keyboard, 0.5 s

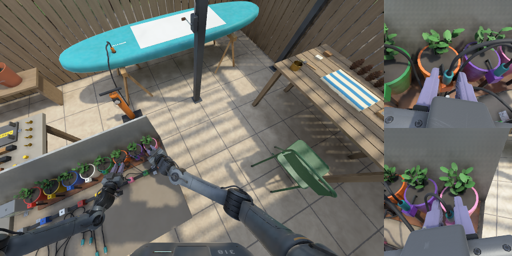R -262 791 208, -64 50 58, 67 -1 74, 22. L -452 824 111, -10 50 86, 99 0 12, 30. Base. Head 0 66. Camera 954, 0 91 41, 100 0 0

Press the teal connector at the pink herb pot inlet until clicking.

R> r3 x13
